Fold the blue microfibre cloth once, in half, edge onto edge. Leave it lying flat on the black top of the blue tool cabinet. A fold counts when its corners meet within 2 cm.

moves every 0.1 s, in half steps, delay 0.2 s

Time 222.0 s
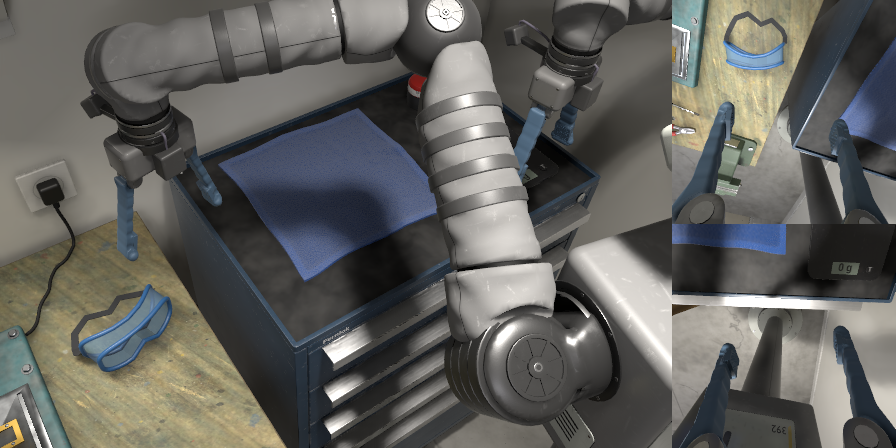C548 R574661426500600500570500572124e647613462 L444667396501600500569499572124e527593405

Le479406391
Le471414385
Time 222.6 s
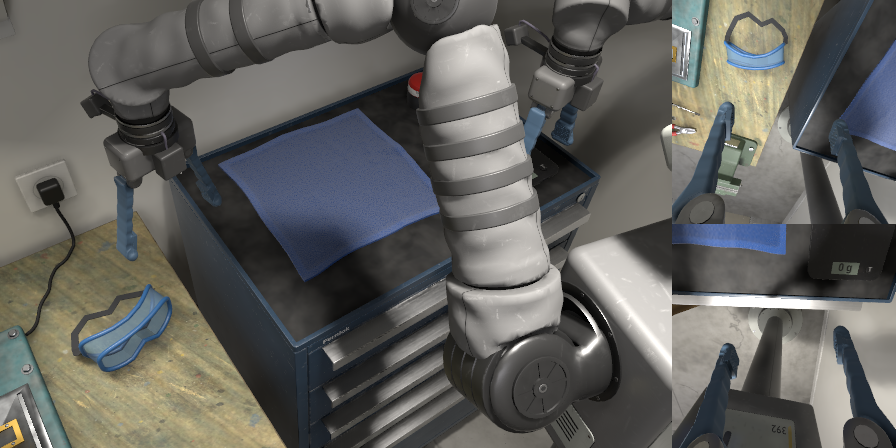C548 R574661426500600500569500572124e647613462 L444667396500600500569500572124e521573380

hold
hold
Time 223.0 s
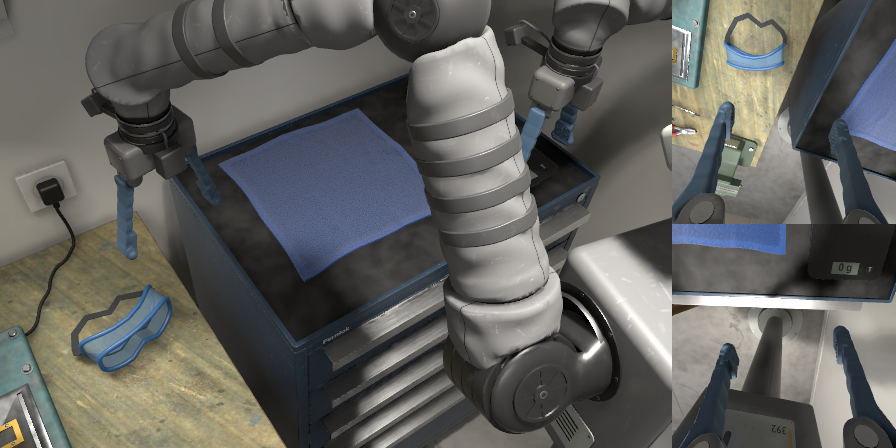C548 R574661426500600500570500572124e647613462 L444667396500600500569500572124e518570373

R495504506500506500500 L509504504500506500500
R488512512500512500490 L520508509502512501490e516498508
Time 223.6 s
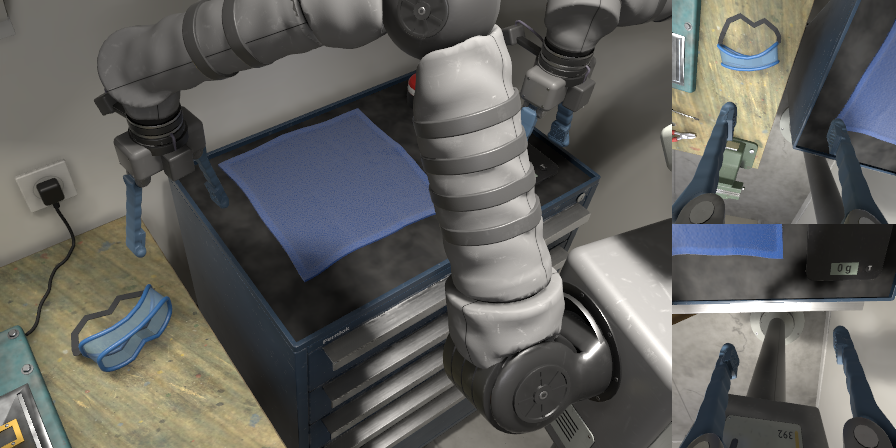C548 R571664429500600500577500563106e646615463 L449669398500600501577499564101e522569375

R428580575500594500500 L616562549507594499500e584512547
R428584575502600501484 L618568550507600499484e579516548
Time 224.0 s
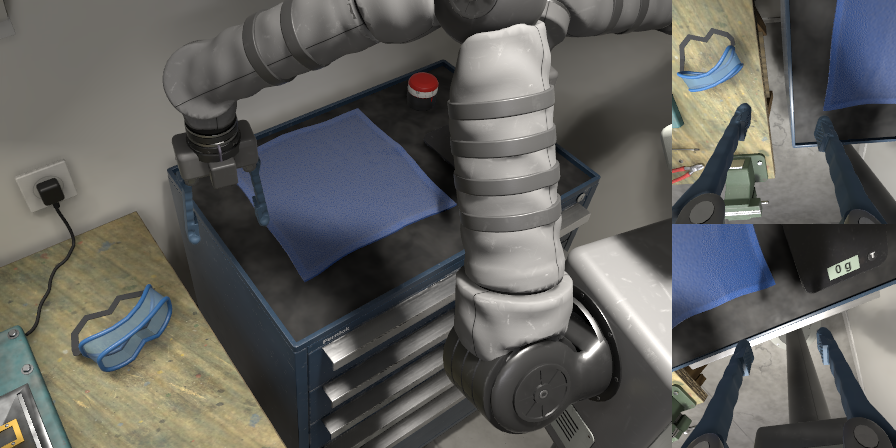C548 R560675440501600499597500523072e639624464 L466678406501600504597498523072e535571382

R445584556502608501500 L587570536507608499500e516504509
R453580549502608501485 L576568531507608499484e513512519
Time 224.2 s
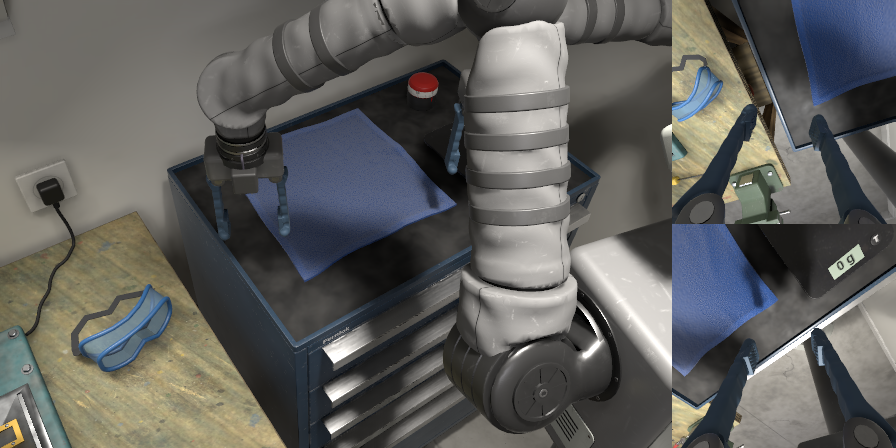C548 R555682445500600499600499494057e635629465 L475684409502600505600498495057e539572385

R462578540502606501500 L563568525507606499500e514526537
R470574532502602501490 L553566520507602499490e517536550
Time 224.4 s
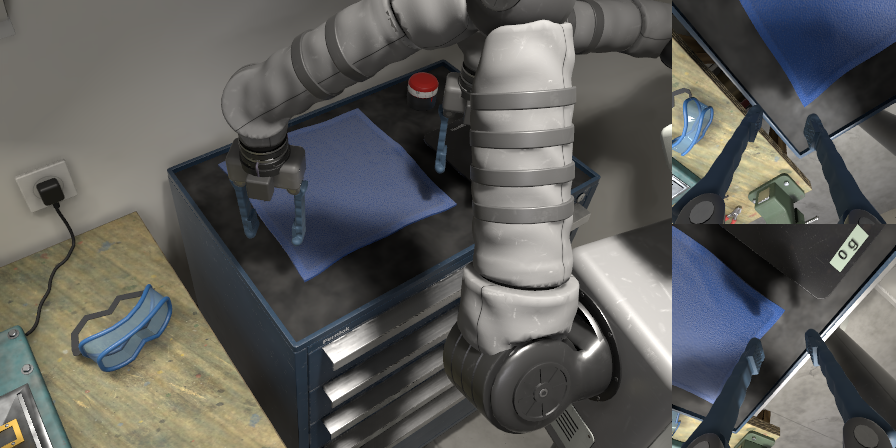C548 R551688449501600499594499466043e632634465 L481689412504600506594498466043e540572385

R478566523502592501500 L537560515507592499500e511538549
R484556515502578501500 L526552510507578499500e503534541
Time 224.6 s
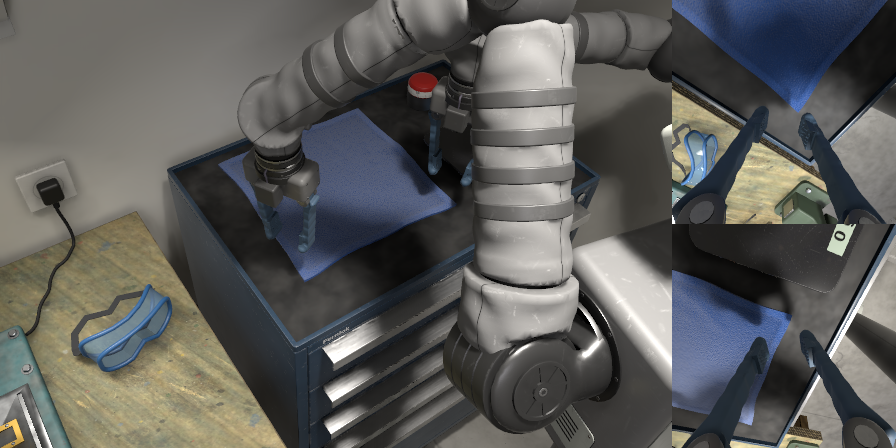C548 R549694452500600499581499441034e630640465 L485694413506600506581499442033e541575389

R490546508502552501500 L515544507505554498500e498528534
R496538505 L510536502503530499500
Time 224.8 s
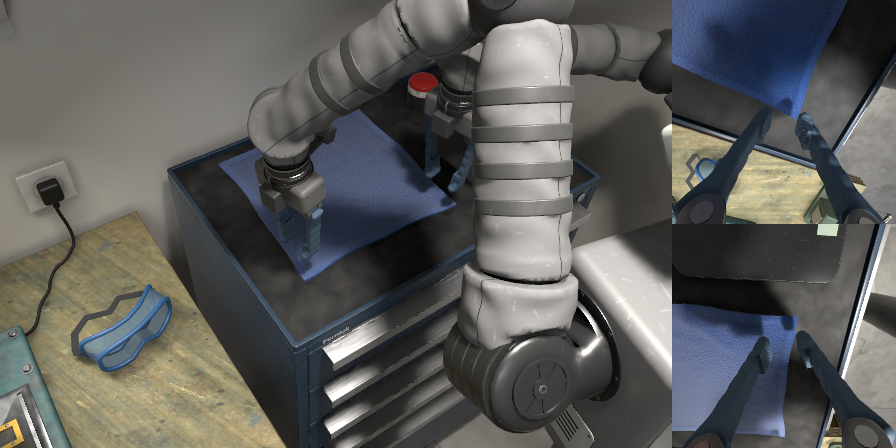C548 R547699453500600499565499424033e629645465 L488699414508599506566500425033e542578393

R497524501 L504524502
R500514500 L502514501
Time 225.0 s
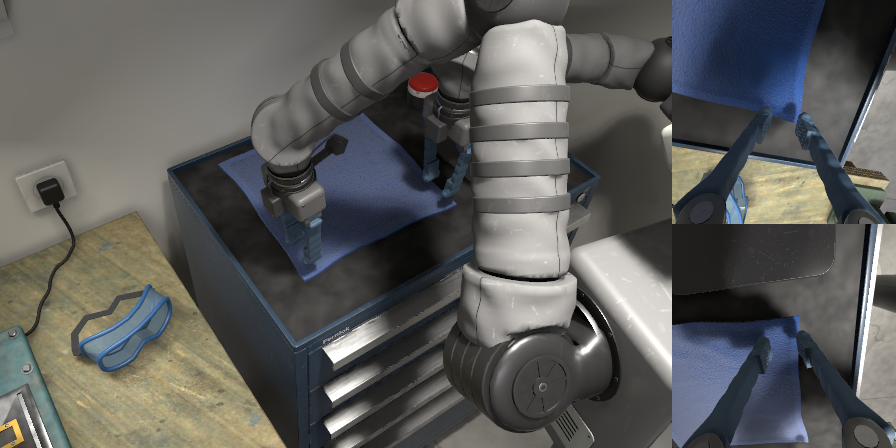C548 R547702454500600500557500418033e629647465 L489702415509599506557500418033e542580395

hold
hold
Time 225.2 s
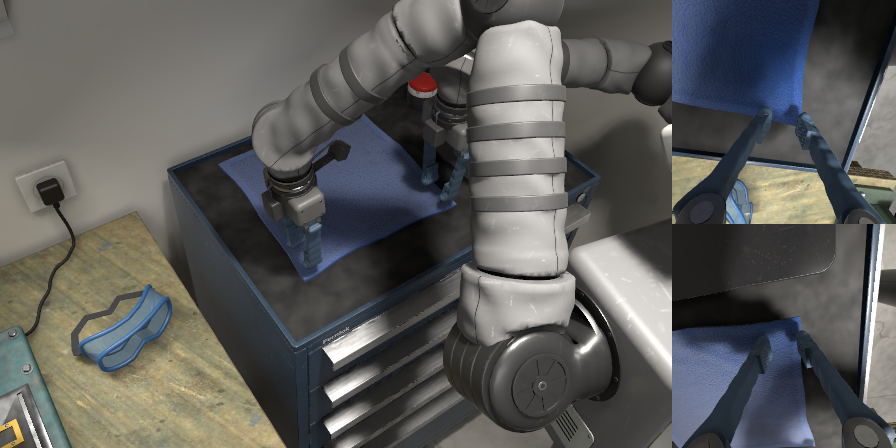C548 R547704454500600500556500417033e629649465 L489703415509599507555500417033e541581396

hold
hold
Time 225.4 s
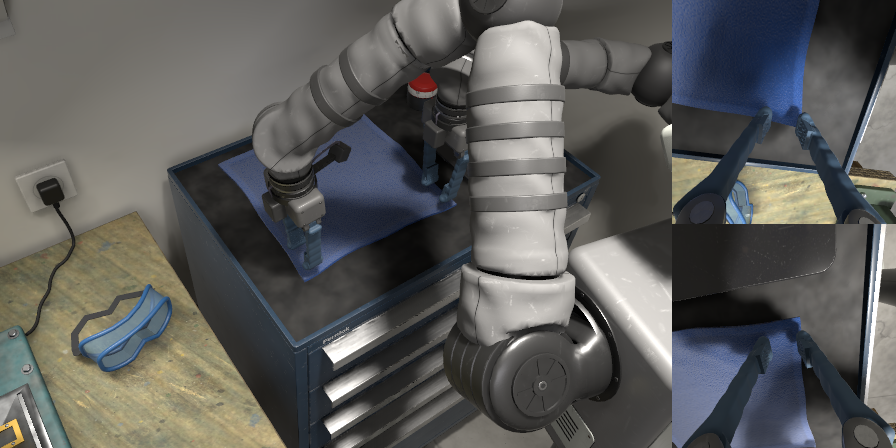C548 R547704454500600500556500417033e629649465 L489704415509599507555500417033e541581396

R499502502 L502502501
R501504503500502500500 L502504505
R502508505 L503506508
R502510505 L503508512e509514515
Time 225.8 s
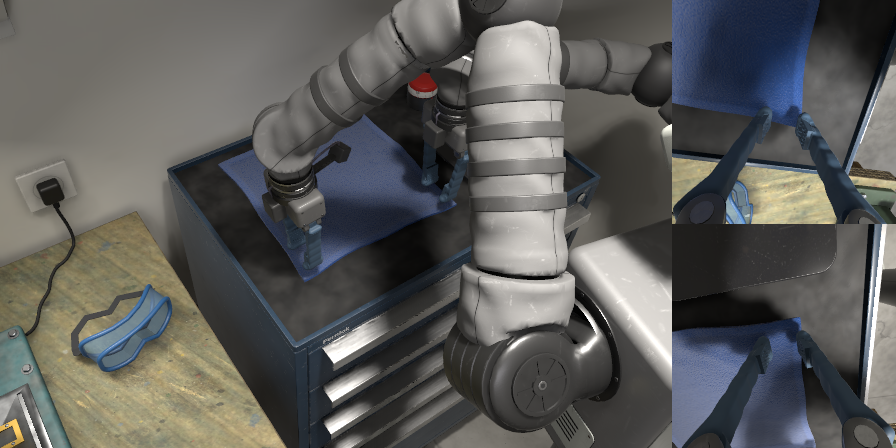C548 R547704454500600500556500417033e629649465 L489704415509599507555500417033e541581396

R501512507 L503510512
R502512505 L502512510
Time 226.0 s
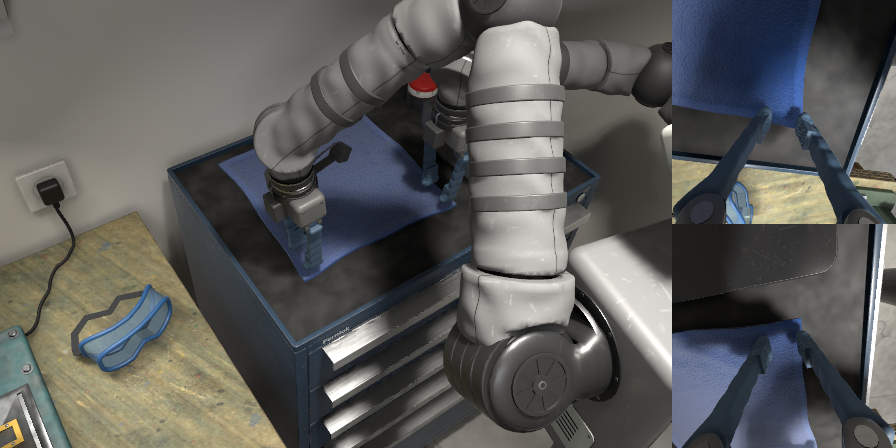C548 R547705454500600500555500417033e629649465 L489705416509599507555500417033e542582397

R500514504 L501512507
R501514503 L500514504
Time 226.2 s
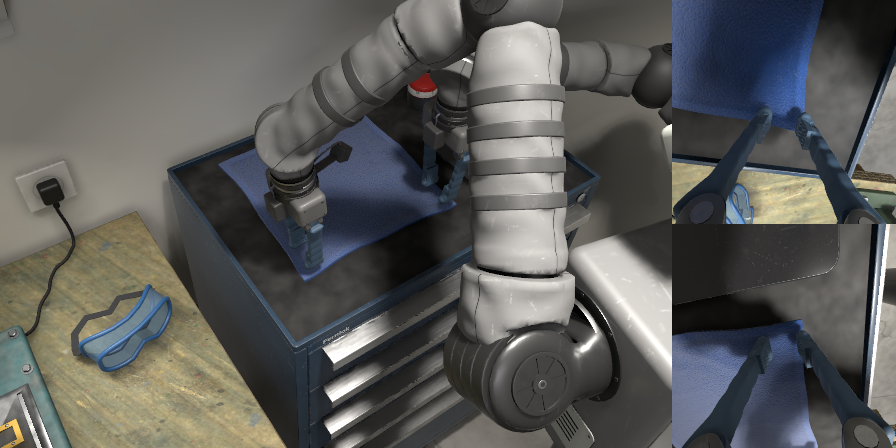C548 R547706455500600500555500416033e629650465 L489705417509599506556500417033e542583398

R500516500 L499516502
R500516500 L500516500e499512513
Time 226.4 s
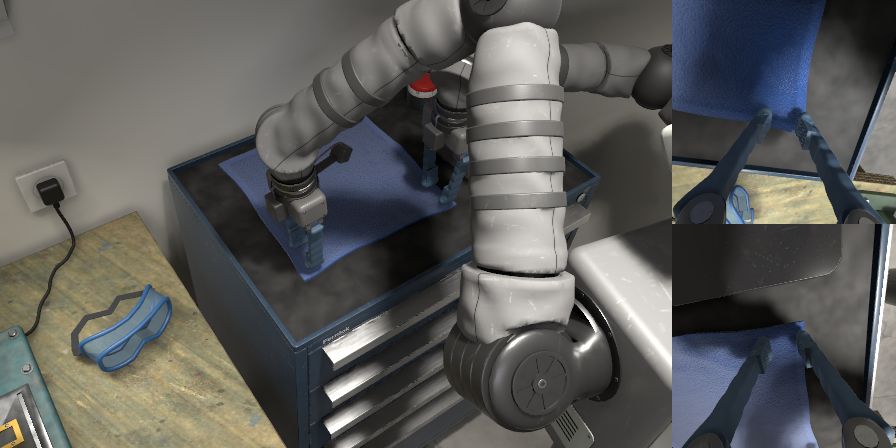C548 R547707455500600500555500417033e629650465 L489706417509599506556500417033e542584399

R500516500 L500516500
R500516500 L500516500
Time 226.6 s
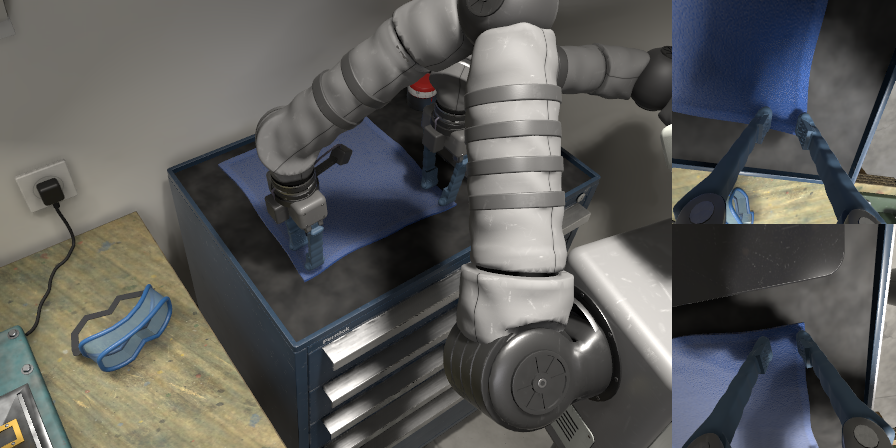C548 R547708455500600500555500416033e629651465 L489708417509599507555500417033e542584400

R500516500 L500516500
R500516500 L500516500
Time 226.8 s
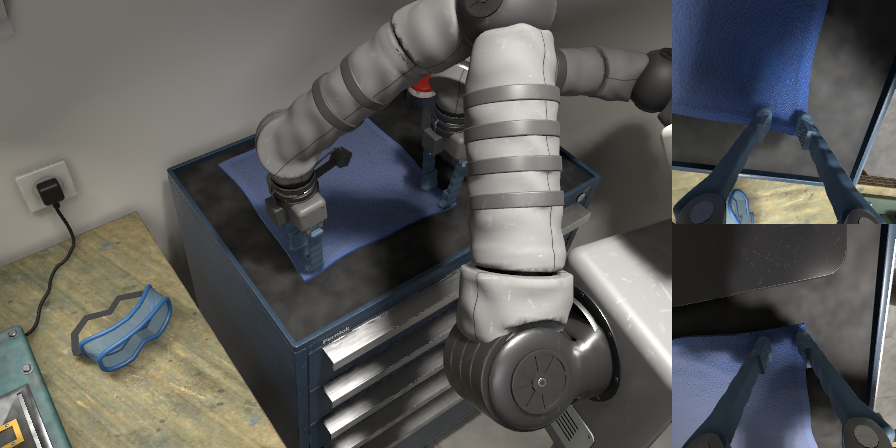C548 R547709455500600500555500416033e629652465 L489709417509599507556500417033e542585401

R500516500 L500516500
R500500500 L500500500
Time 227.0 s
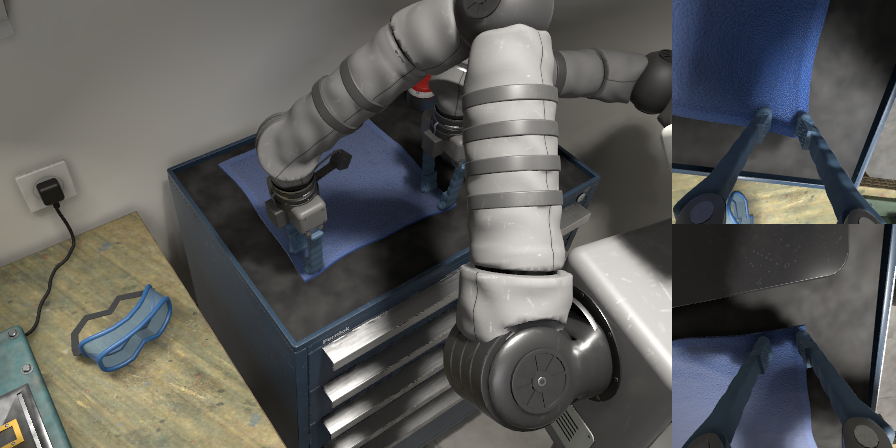C548 R547710455500600500555500416033e630653465 L489710417509599506555500417033e541586401

hold
hold
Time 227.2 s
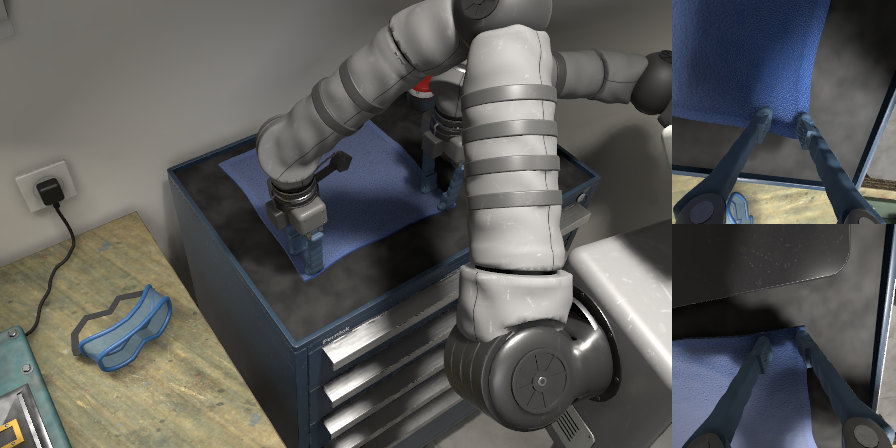C548 R547710455500600500555500416033e630653465 L489710417509599507556500417033e541586401

hold
hold
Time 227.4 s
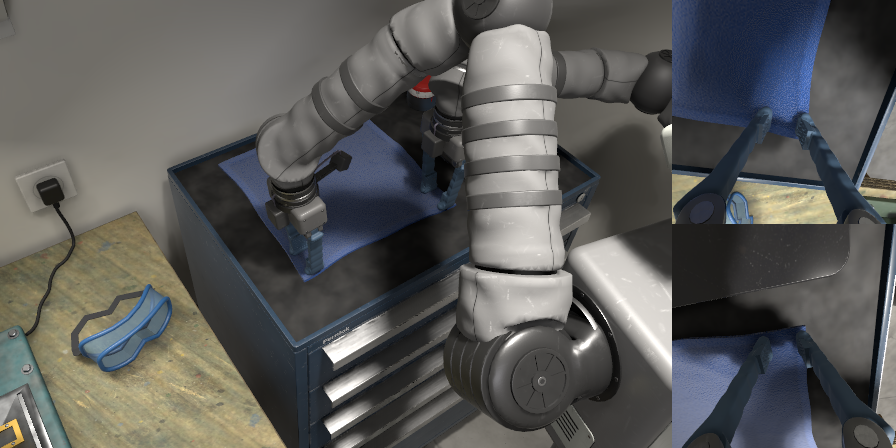C548 R547710455500600500555500416033e630652465 L489710417509599507555500417033e541586401

hold
R500504500500500500493 L500504500500500500494
R499508502500500500490 L499506502500500500490
R497508503500500500490 L497506505498500499490
R495506506 L494506508498500499490
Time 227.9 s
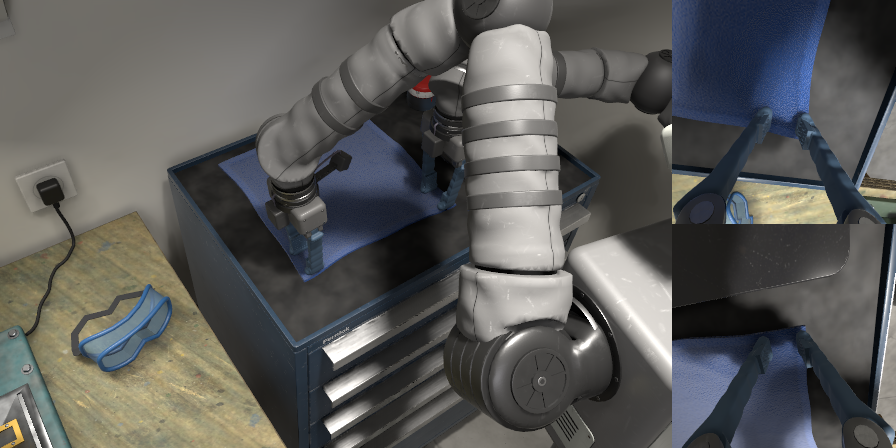C548 R547710455500600500555500416033e630652465 L489710417509599507556500417033e541586401

R493506510500500500490 L492506512500500500490
R491506514500500500490 L492504512500500500490
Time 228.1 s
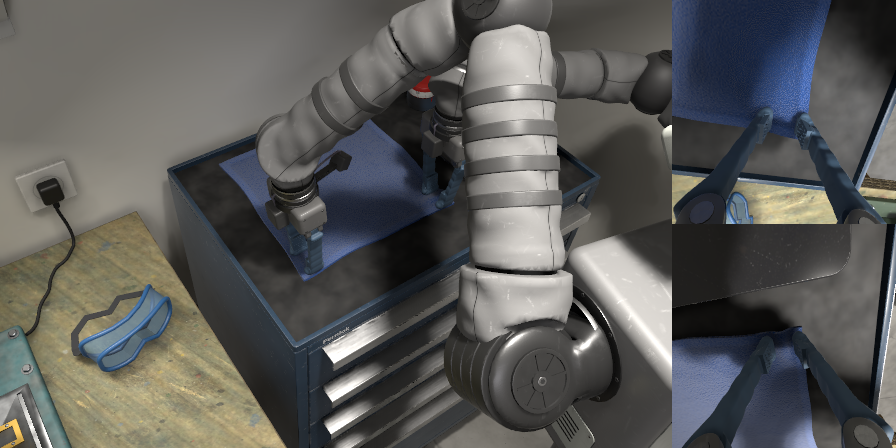C548 R547711455500600500555500416023e629653465 L489710418509599506555500417023e541587402

R491504514500500500493 L491504514500500500490
R491504514500500500494 L491504514500500500490
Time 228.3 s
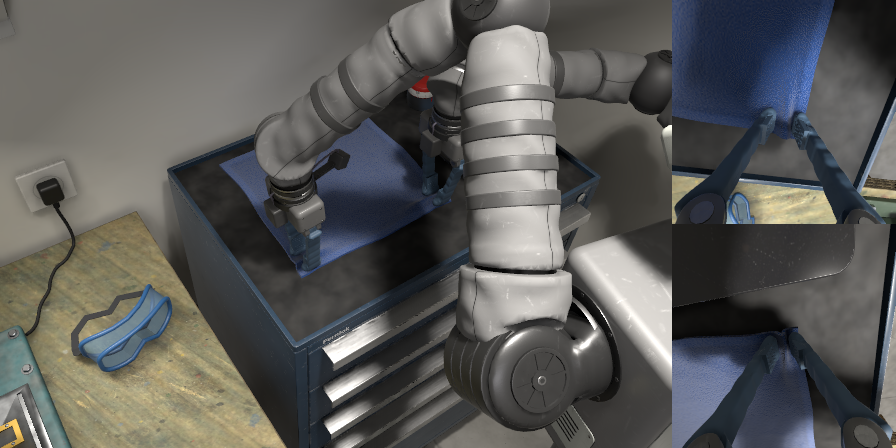C548 R546711456500600500555500416013e629653465 L489711419509599506556500417022e541587402

R493502510 L493502510500500500494
L496502505500500500494
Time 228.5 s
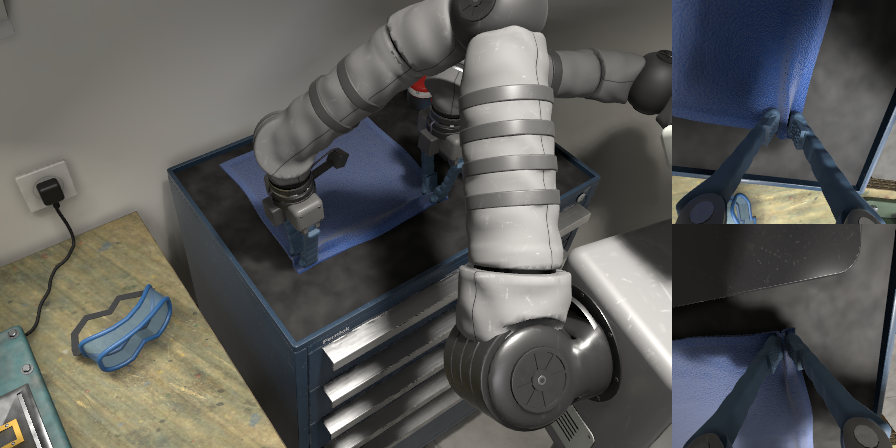C548 R545711457500600500555500417006e628652465 L488711420509599506555500417012e541588403

hold
hold
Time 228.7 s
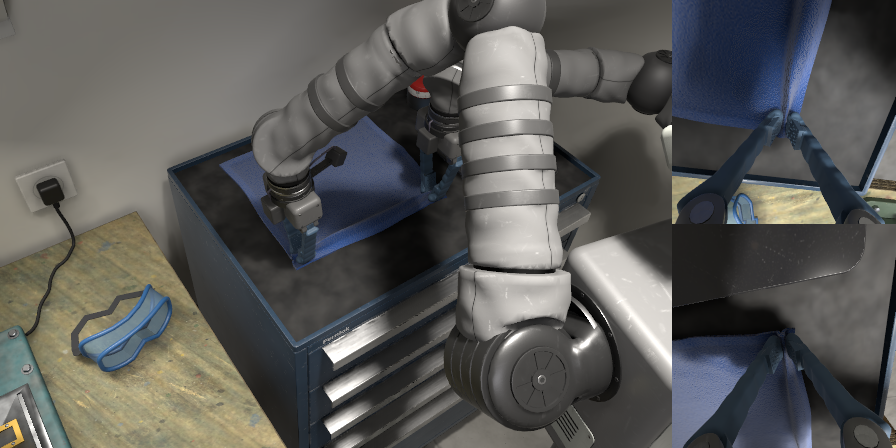C548 R545711458500600500555500416006e628652465 L488711420509599506555500417005e540588403

hold
L499502502500500500490
hold
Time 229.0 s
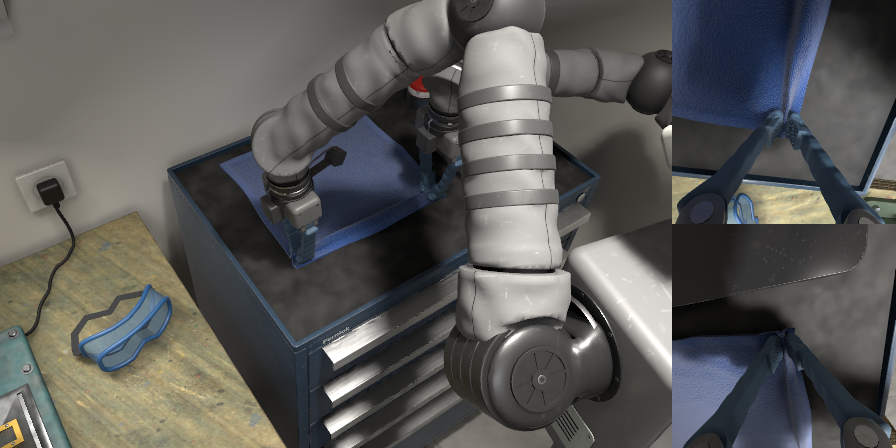C548 R545711458500600500555500416006e628652465 L487711420509599506555500417005e540588403

hold
R499496502 L499494502
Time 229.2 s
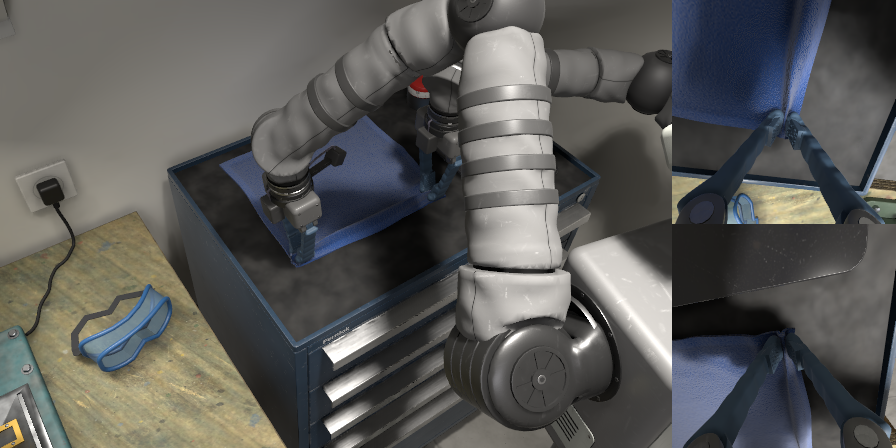C548 R545711458500600500555500416006e628652465 L487711420509599506556500417004e540588403

R498486504502500501500 L497486503
R496468509503500503500 L495468506501500503500
R491448516505500504500 L490450513502500505500e515472476
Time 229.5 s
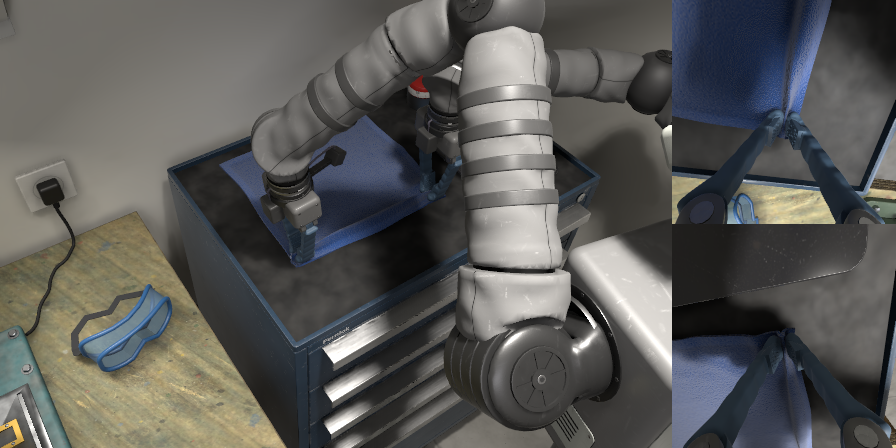C548 R545711458500600500555500416006e628652465 L487710420509599506556500417004e541588403

R482428529507500508500 L483430527503500508500e512460464
R471418544510500511500 L472418542505500509500e507460461
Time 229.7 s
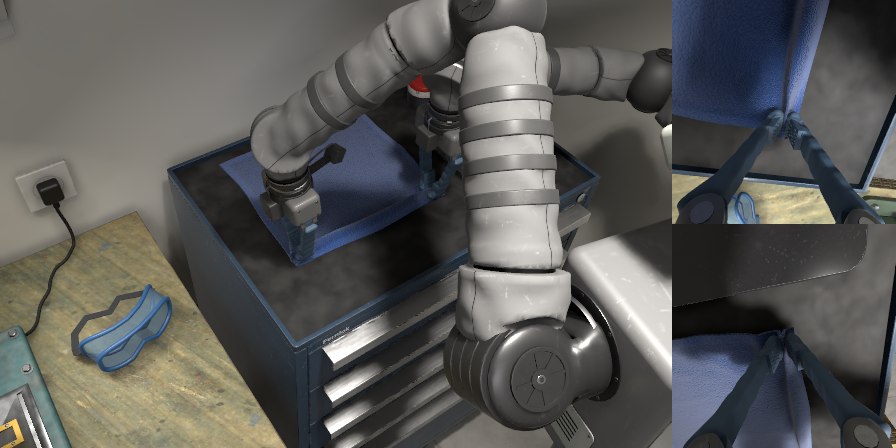C548 R544708459499600501555501417006e628650465 L487708421509599506556500417004e542587402

R457420564512500512500 L458420562506500511500e500476476
R446434583513500515500 L447432581506500511500
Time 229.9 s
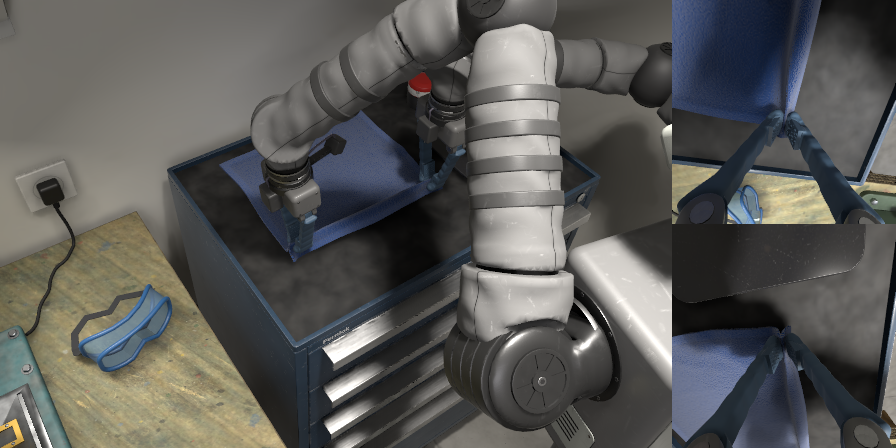C548 R543703461497600503555504417006e628646465 L486703423507600507555502417004e543583399

R437456599513498515500 L438456597506500511500
R430478609515498516500 L432478605506500511500
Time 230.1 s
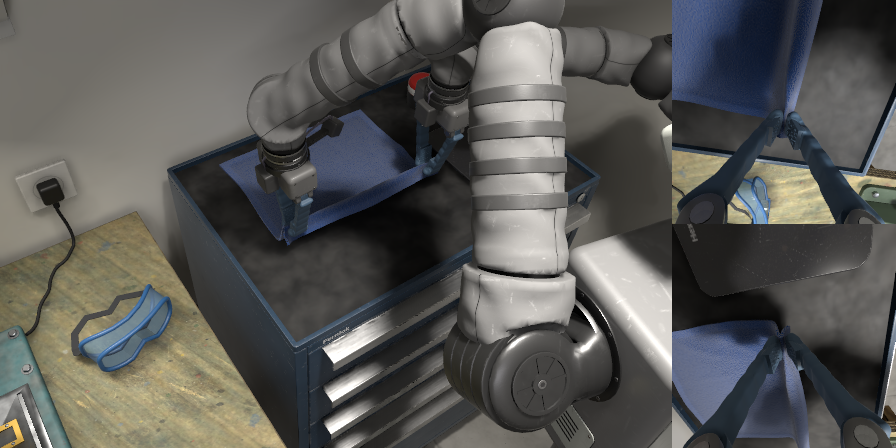C548 R540696466494600506555508417006e626642464 L483696428504600508555505417004e543582398

R428502612515498516500e452512480 L430502609508500512500
R429520611514500513500e446524478 L431520607508500512500
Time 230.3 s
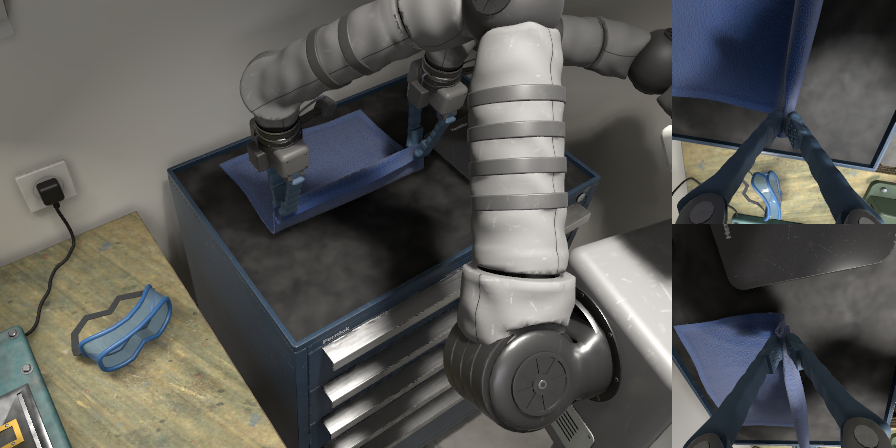C548 R535693473490599509555513417005e623641463 L478693435501600509555507417004e541585400

R434536606514500513500 L433536603508500512500
R437546599512500512500 L438546597506500511500
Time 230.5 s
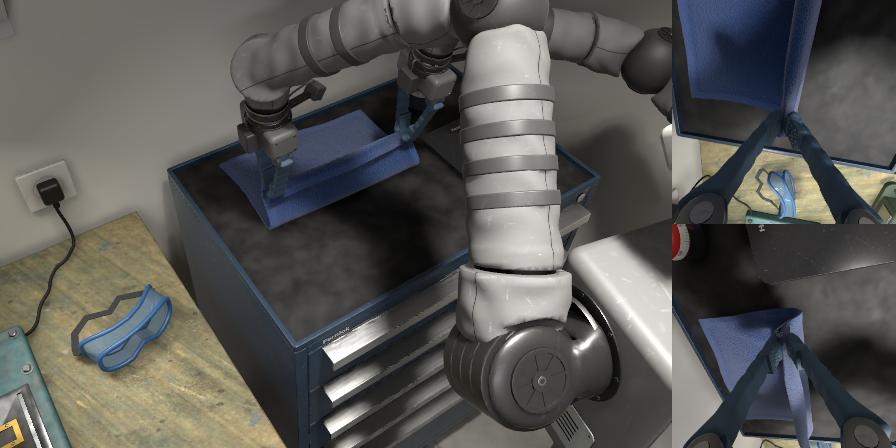C548 R529693482486598512555518418005e619642461 L472693444498599511555510417004e538589404

R446548583510500511500 L447548581507500510500
R457546568509500509500 L456544566505500509500
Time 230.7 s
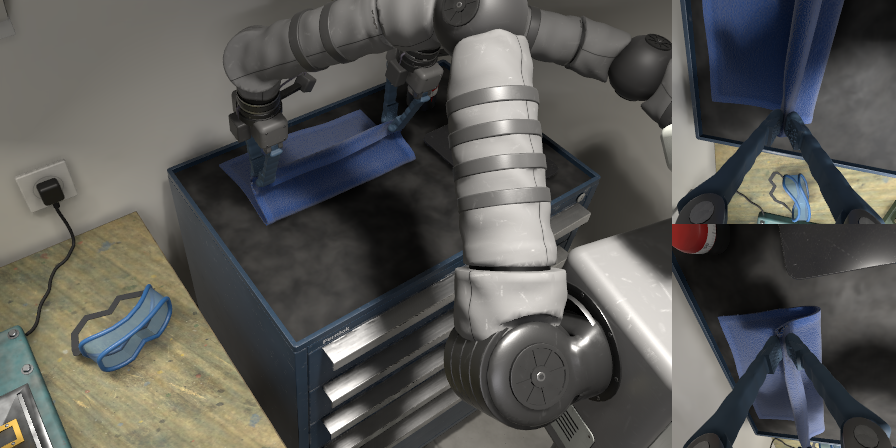C548 R524695490483597515554522419005e614644459 L467696452496599512555512417004e534595408

R470536550507500508500 L468536547
R480526533506500505500 L479526532e491538520
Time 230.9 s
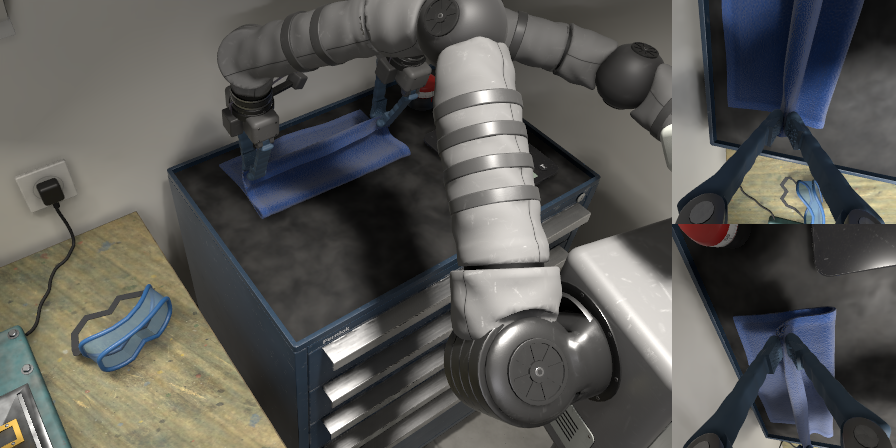C548 R520699497481597517553525419005e610646456 L463699458493599513554514417004e532600411

R489516519 L489516519503500503500
R493508510
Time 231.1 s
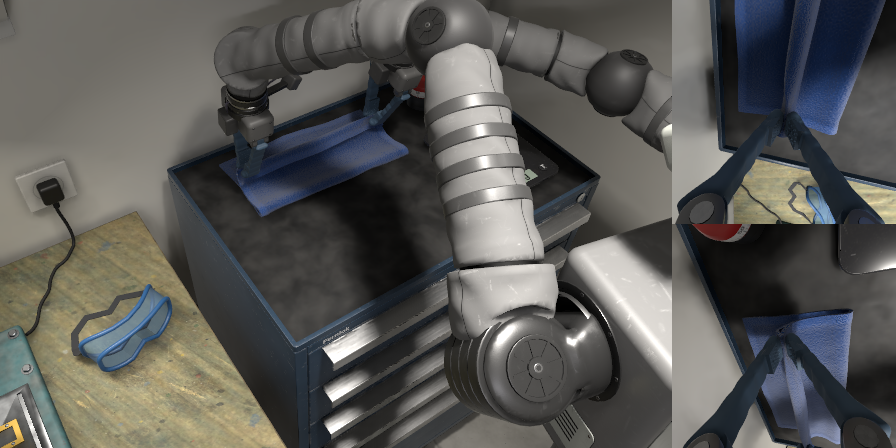C548 R518702500479596519553527420005e607648455 L460702462492599514554516417004e530604413

hold
hold
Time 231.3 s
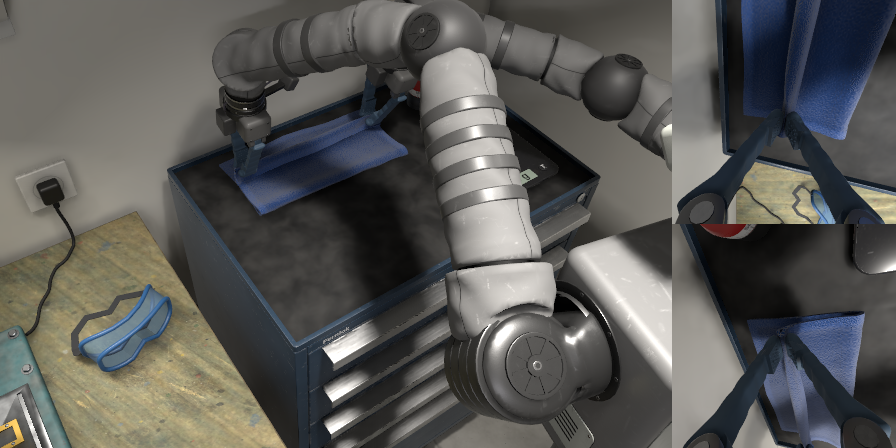C548 R517703502478596520553528420005e607648454 L460703463491599514554517417004e530605413

hold
hold
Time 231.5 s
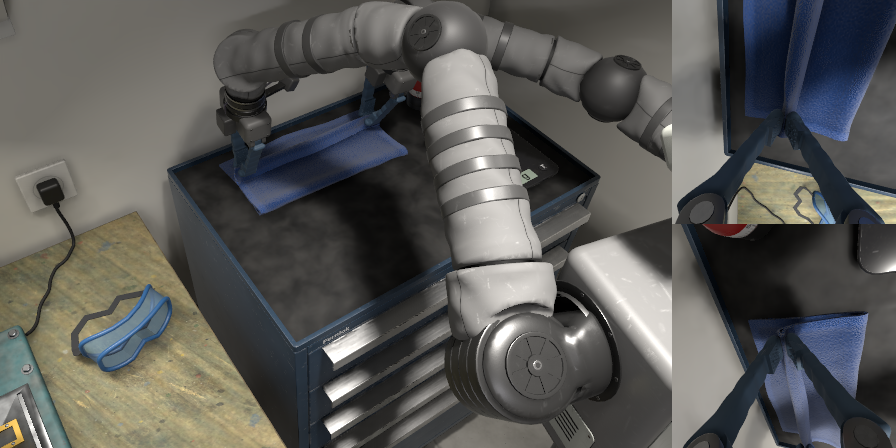C548 R516703502478595520553529420005e606648454 L459703463491598515554517418004e531605414

R497500505 L497500503
R494500508500500500520 L496500505500500500521
R493498510 L496498505
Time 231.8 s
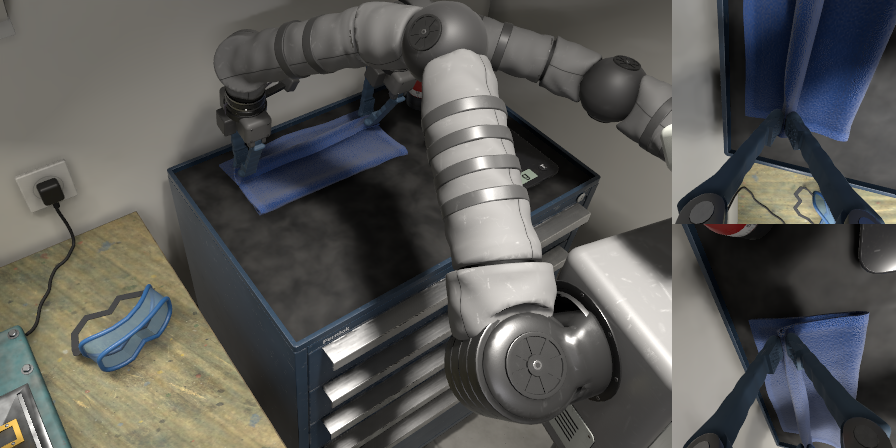C548 R516703502478595520553529420005e606649454 L459704463490598515554517418004e531605414

R495496506502500501540 L497498503500500500540
R498492504505500504500 L499496502504498502540
